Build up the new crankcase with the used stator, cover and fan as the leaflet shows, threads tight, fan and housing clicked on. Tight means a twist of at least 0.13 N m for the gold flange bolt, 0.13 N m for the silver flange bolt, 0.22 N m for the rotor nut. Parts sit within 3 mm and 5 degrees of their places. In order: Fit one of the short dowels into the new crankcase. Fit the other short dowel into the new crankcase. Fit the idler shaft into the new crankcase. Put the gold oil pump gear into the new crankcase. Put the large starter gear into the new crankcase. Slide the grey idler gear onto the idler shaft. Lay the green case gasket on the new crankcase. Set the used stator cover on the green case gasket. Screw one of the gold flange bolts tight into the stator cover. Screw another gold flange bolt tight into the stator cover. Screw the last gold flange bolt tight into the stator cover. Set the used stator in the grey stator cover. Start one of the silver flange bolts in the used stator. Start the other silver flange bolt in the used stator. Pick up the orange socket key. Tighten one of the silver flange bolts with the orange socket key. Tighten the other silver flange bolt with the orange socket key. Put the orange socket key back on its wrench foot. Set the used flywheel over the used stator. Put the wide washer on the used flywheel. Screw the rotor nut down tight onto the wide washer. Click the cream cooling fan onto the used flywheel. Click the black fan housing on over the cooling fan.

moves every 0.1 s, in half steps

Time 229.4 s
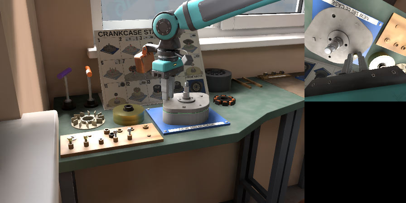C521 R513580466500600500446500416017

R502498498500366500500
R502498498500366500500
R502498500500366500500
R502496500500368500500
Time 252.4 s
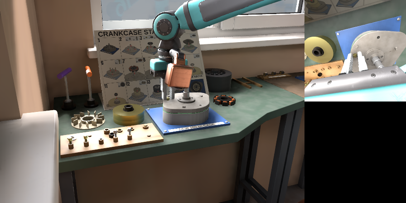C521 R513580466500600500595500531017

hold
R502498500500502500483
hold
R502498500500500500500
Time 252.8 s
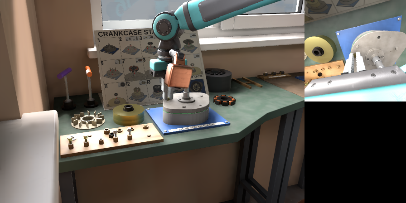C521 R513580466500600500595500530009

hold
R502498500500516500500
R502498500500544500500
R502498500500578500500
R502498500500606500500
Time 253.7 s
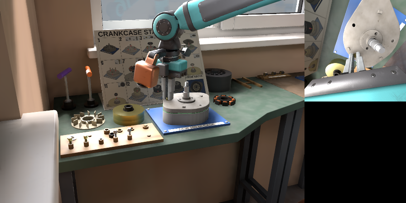C521 R513580466500600500576500435009

R502498500500634500500
R502498500500634500500
R500498500502632500500
R500498500502632500500
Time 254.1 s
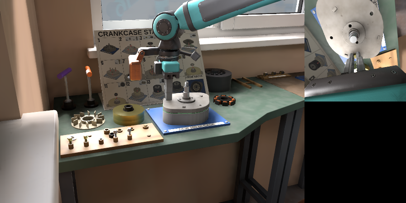C521 R513580466500600499502499400009

R500498500502634500500
R500498500502634500500
R500496502502634500500
R500496502502634500500
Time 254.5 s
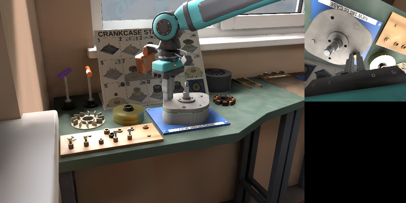C521 R513580466500600499428500431009

R500496502502634500500
R502496502502632500500
R502496502502632500500
R502496502502634500500
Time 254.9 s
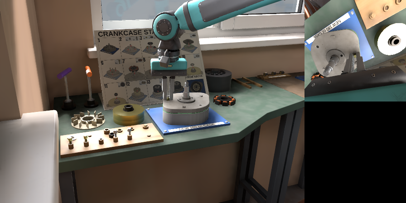C521 R513580466500600499400500507009

R502496502502634500500
R502496502500634498500
R502496502500634498500
R502496502500634498500
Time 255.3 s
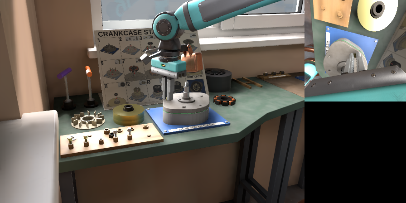C521 R513580466500600499438500579009

R502496502502624500500
R502496502502610500500
R502496500500580500500
R500496500500544500500
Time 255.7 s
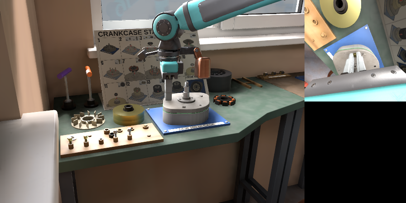C521 R513580466500600500502500600010

hold
R500496502500504500500
hold
hold
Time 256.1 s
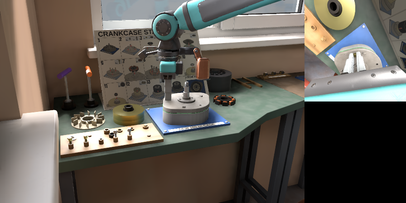C521 R513580466501600500509500600009

R502496502500500502510
R502496500500500502509
hold
hold
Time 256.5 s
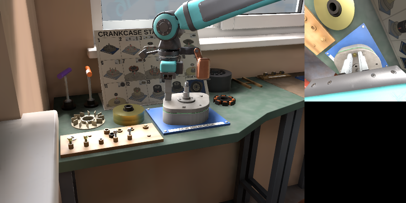C521 R513580466500600500509500600018

R500490498
R500478500
R493468491500490500500
R476462477500472500500
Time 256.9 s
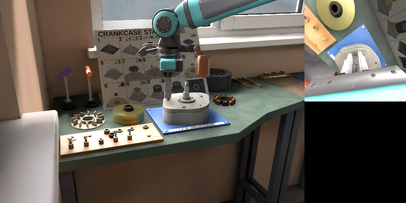C521 R513577466500600500508500600018

R450468453500446500504
R424480429500422500500
R403492410500406500500
R393502402500398500500
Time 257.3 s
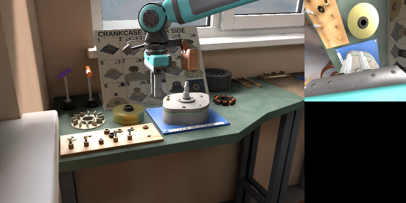C521 R501573456500600500466500594022

R391506400500396502500
R391508402500396502500
R391506402500396502500
R391508402500396502500
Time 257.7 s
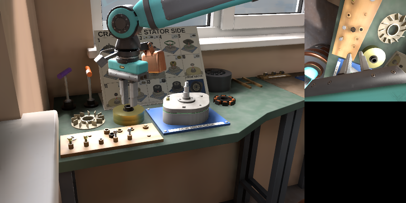C521 R481575438501600500416500554022

R393510402498396500500
R393514404498396500500
R405518414498406500500
R424526431498422502500
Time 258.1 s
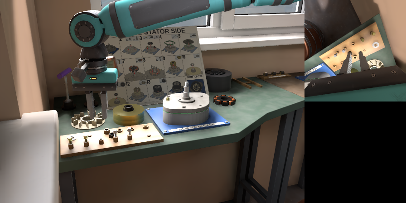C521 R462578421501600500400501493022

R453522457498448502500
R478514479500474502500
R495502495500492502500
hold
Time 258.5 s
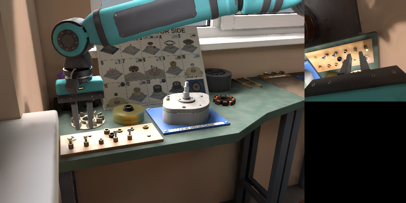C521 R455581415500600500405501470022

hold
hold
hold
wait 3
R502514502
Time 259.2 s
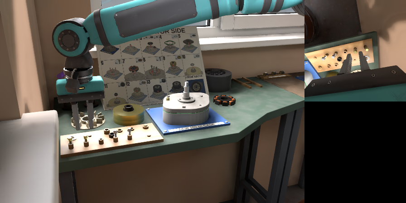C521 R455581415500600500404500471022

R500528502
R500536502
R502530502
hold
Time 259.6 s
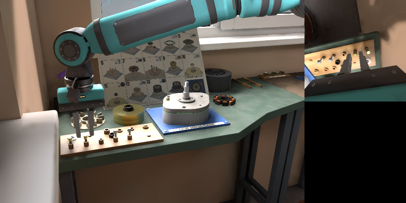C521 R455587416500600500404500471022

R502506502
hold
R500498500500500500478
hold
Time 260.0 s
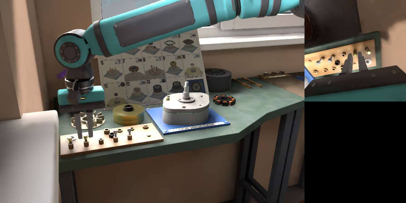C521 R455588416500600500404500471009

hold
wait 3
R502476500
R506456501500496500500
R520442509500476500500
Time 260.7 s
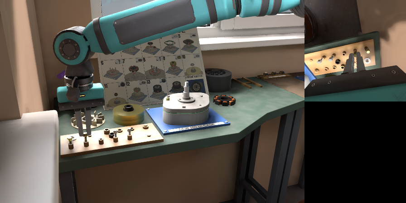C521 R455585416500600500405500470009

R539446518500452500500
R570454533500422500500
R596464543498402500500
R611472551498388500500
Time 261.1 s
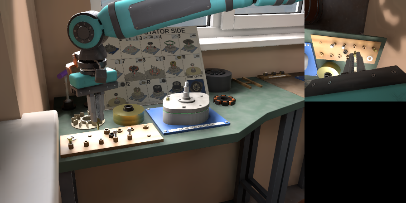C521 R466577421500600500425500434009

R616478554500384500500
R618482554500380500500
R620484554500380500500
R618486554500380500500
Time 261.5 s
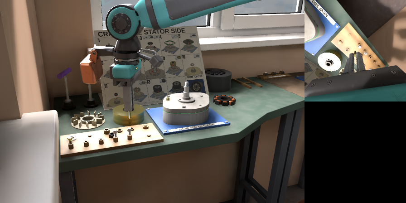C521 R487574430500600500489500401009

R618486554500382500500
R616486552500384500500
R616484552500386500500
R614486553500386500500
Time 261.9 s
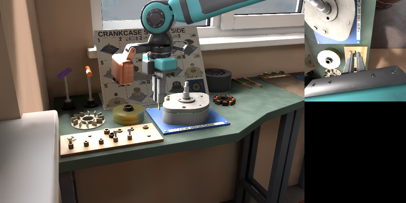C521 R507571440499600499558500418009

R611486551502386500500
R611490551502386500500
R611492551502388498500
R598500545500398498500
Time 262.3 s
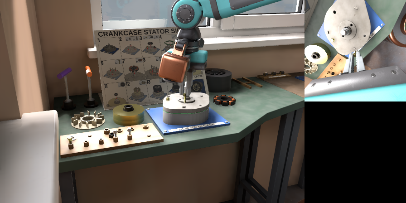C521 R527570449499600500597501476009

R579510536500414498500
R550512522500442500500
R526508512
R509500503502492500500
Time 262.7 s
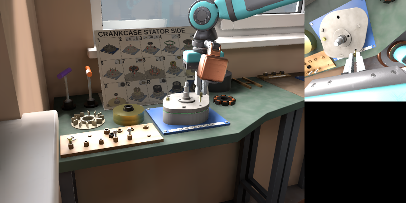C521 R538572454499600499599501516009

hold
hold
R502498500500500500500
hold
R502502500
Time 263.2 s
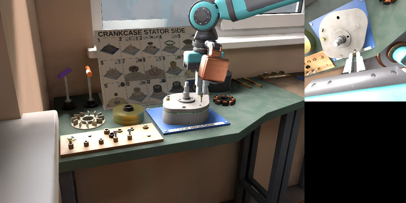C521 R538572454500600500599500517009

R500512498
R502522498
R502530498
R502532498
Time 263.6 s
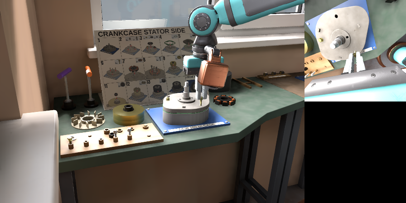C521 R538576454500600500599500517009

R502528498
R502520498
R502510500
hold
hold
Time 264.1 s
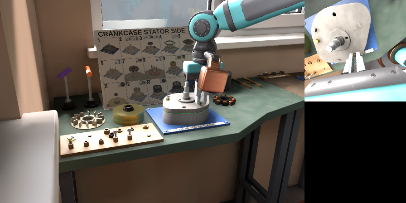C521 R538579454500600500599500517009

R502504500500528500500
R502504500500558500500
R502504500500594500500
R502504500500616500500
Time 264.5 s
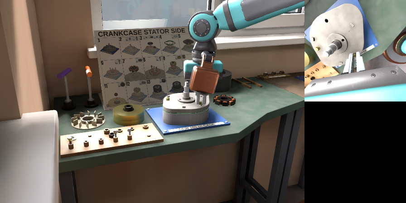C521 R538579454500600500599500487009

R502504500500630500500
R502504500500634500500
R504504499500634500500
R504504499500634500500
